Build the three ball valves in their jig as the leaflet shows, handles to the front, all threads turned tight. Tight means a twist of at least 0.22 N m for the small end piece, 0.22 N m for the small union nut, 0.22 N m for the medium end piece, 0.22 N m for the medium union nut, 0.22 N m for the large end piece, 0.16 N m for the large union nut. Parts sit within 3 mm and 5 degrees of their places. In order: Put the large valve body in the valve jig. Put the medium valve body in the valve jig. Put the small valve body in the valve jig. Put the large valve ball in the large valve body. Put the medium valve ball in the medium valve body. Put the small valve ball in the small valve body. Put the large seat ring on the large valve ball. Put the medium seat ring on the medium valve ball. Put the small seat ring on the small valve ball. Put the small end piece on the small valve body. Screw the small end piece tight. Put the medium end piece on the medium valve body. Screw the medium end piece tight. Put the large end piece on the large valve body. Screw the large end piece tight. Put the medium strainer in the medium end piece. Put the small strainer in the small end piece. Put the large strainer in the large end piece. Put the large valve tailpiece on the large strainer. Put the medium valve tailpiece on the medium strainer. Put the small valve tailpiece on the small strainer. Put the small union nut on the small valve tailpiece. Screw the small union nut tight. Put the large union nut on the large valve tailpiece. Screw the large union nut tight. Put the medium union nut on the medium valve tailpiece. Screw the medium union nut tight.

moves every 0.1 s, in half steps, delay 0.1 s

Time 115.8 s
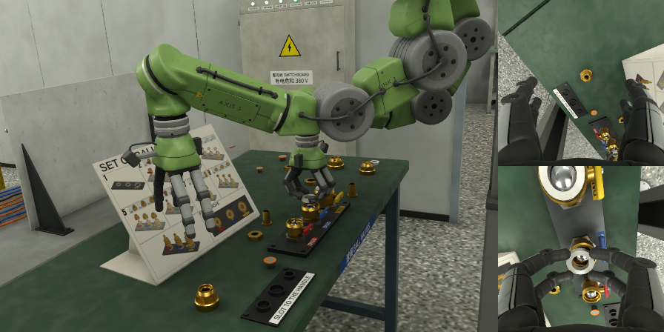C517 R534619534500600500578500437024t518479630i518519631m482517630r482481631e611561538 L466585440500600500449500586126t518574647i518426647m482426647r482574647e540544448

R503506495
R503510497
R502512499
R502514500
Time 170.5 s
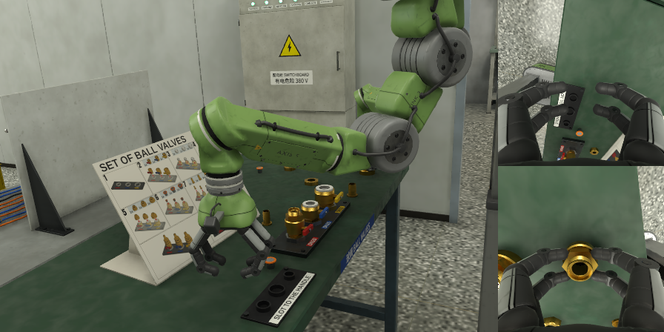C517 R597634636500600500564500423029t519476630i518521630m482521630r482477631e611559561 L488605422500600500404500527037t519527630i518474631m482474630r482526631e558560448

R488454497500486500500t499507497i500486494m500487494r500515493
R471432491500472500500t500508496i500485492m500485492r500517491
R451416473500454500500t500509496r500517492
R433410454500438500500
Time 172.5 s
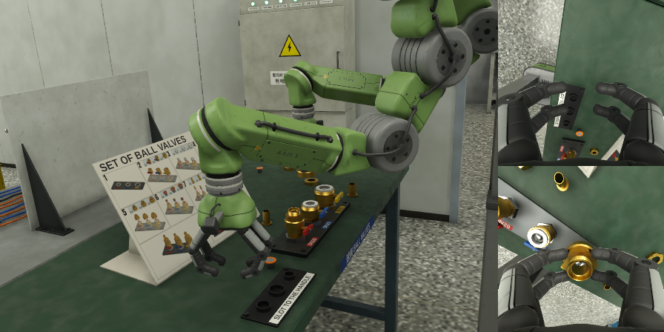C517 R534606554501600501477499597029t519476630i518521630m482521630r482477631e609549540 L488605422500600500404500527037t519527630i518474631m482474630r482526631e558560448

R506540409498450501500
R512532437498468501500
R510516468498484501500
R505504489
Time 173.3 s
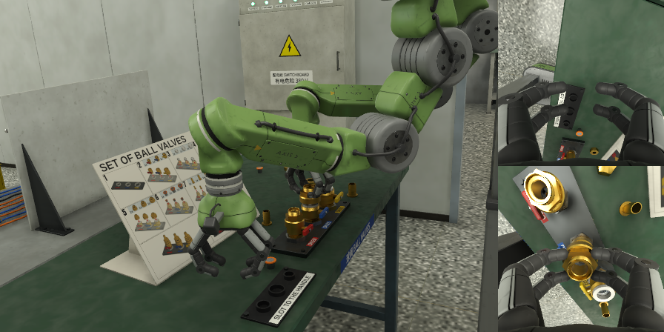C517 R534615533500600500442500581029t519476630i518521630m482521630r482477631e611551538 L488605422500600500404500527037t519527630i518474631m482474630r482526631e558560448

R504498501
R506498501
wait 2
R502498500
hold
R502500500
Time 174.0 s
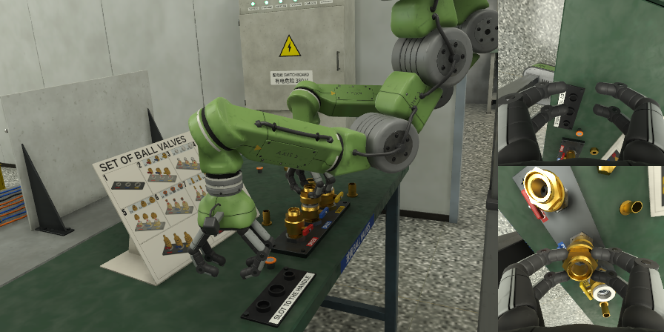C517 R534615534500600500442500581029t519476630i518521630m482521630r482477631e611551538 L488605422500600500404500527037t519527630i518474631m482474630r482526631e558560448

R502504500
R501506502
R501508502
R500508500
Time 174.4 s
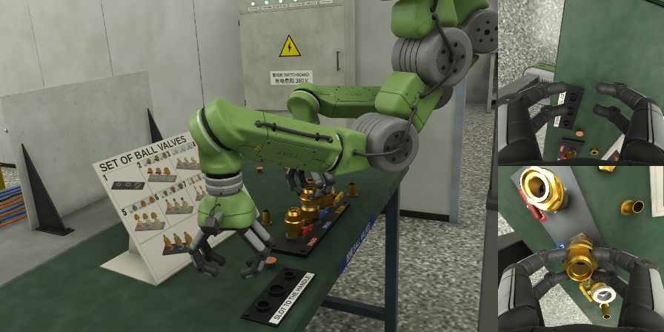C517 R534616534500600500442500581029t519476630i518521630m482521630r482477631e611552538 L488605422500600500404500527037t519527630i518474631m482474630r482526631e558560448

R500508500
R502508500
R504508501
R504506499
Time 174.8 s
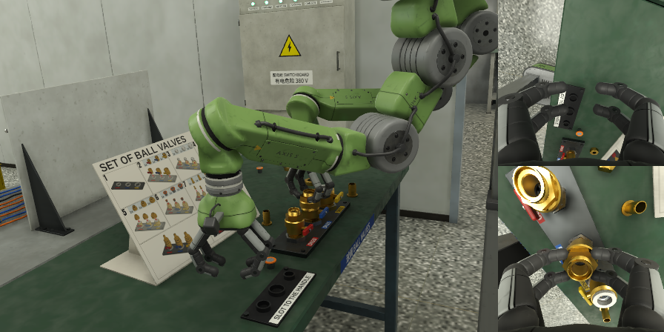C517 R534619534500600500442500581029t519476630i518521631m482521630r482477631e611553538 L488605422500600500404500527037t519527630i518474631m482474630r482526631e558560448

hold
hold
R502502499498532500500t500509496i500483491m500484492r500518490 L502498500
R504502499500568500500r500519490
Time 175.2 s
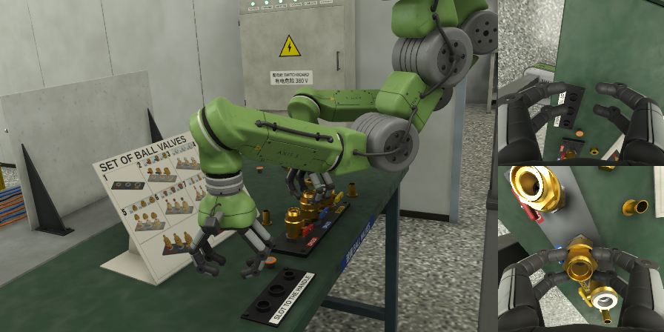C517 R534619534500600500442500581029t519476630i518521630m482521630r482477631e611553538 L488605422500600500404500527037t519527630i518474631m482474630r482526631e558560448

R504502499500598500500t500510496e502504500
R504502499500612500500
R504502499500620500500
R504502499500622500500
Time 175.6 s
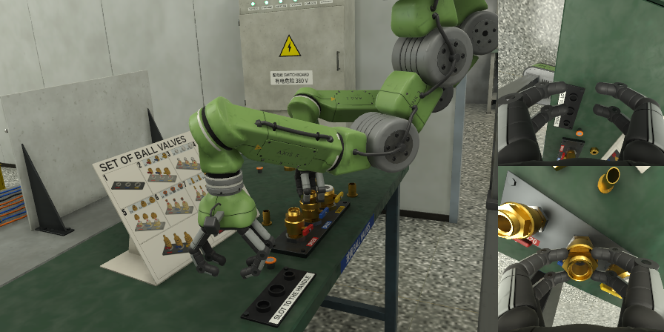C517 R534619534500600500501500600029t519476630i518521630m482521630r482477631e611554538 L488605422500600500404500527037t519527630i518474631m482474630r482526631e558560448

R504502499500622500500
R502502499500622500500
R502502499500622500500
R502502499500620500500
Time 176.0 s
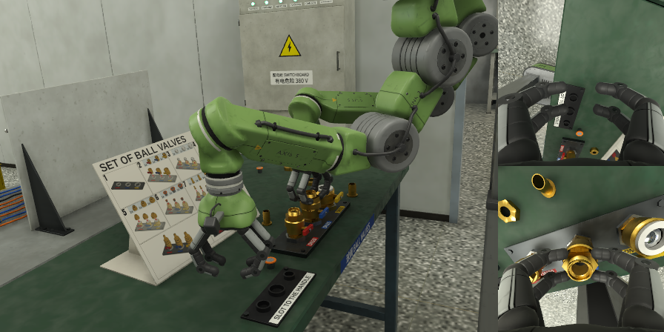C517 R534619534499600500578501563029t519476630i518521630m482521630r482477631e612556538 L488605422500600500404500527037t519527630i518474631m482474630r482526631e558560448

R502502499500620498500
R502502499500622498500
R502502499500622500500
R502502499500620500500
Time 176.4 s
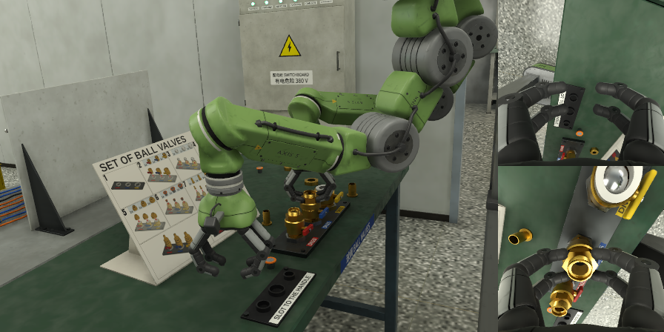C517 R534619533500600500598500480029t519476630i518521630m482521630r482477631e611559538 L488605422500600500404500527037t519527630i518474631m482474630r482526631e558560448

R502500499500620500500
R502500500500620500500
R502500500500620500500
R502500500500620500500
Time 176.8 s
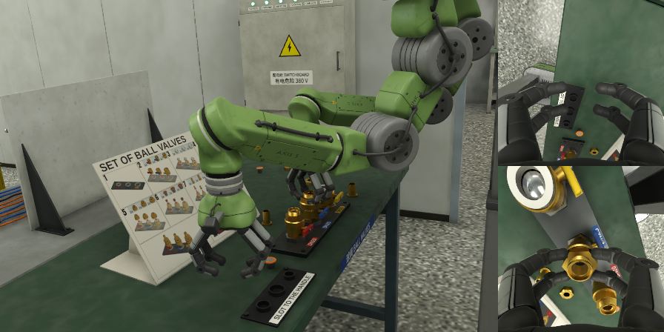C517 R534619533500600501547501412029t519476630i518521630m482521630r482477631e611561538 L488605422500600500404500527037t519527630i518474631m482474630r482526631e558560448

R502500500500620500500
R502500500500620500500
R502500500500622500500
R502500500500622500500
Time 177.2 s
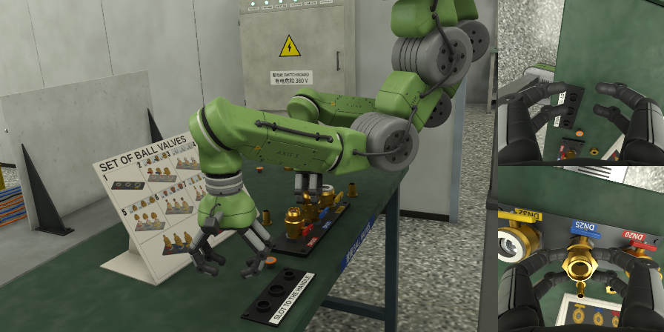C517 R534620533500600500462501408029t519476630i518521630m482521630r482477631e610563538 L488605422500600500404500527037t519527630i518474631m482474630r482526631e558560448

R502500500500620500500
R502498500500620500500
R502498500500620500500
R502500500500614500500
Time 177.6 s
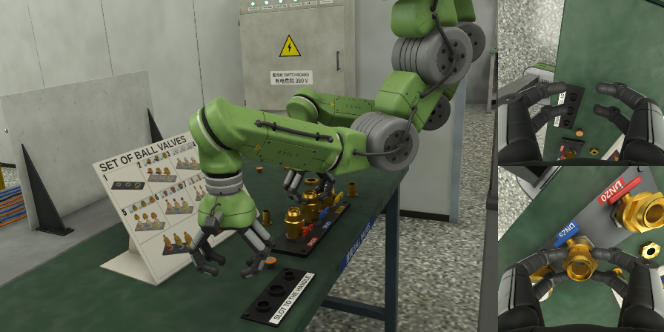C517 R534620534501600500404501471029t519476630i518521630m482521630r482477631e610565538 L488605422500600500404500527037t519527630i518474631m482474630r482526631e558560448

R502498500502586500500
R502498499502552500500
R502498499500524502500
hold
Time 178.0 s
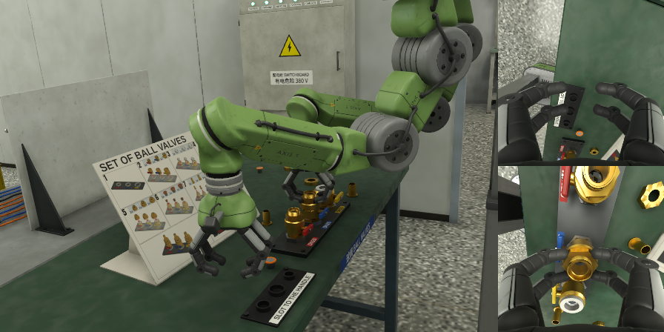C517 R534620534501600500406501533029t519476630i518521630m482521630r482477631e610566538 L488605422500600500404500527037t519527630i518474631m482474630r482526631e558560448

R502500500500500500500i499482490
hold
hold
R502500499500498500500t500507497i500486493m500487494r500515493
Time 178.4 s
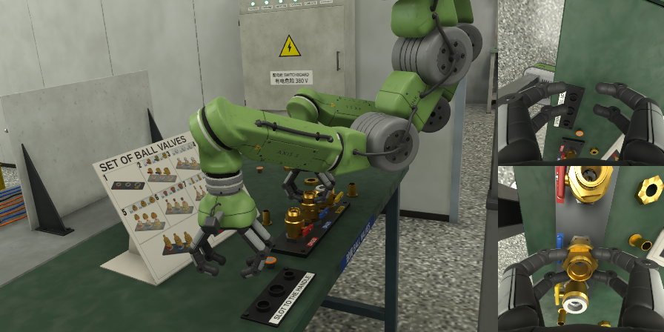C517 R534620534500600500407500536029t519476630i518521630m482521630r482477631e610566538 L488605422500600500404500527037t519527630i518474631m482474630r482526631e558560448

R502500499500496500500t500502499i500495498m500495498r500505498
R502500499500496500500t500499500i500501500m500501500r500499500
R502500499500492500500t500498500
R504500499500472500500t500497500i500503500m500503500r500498500
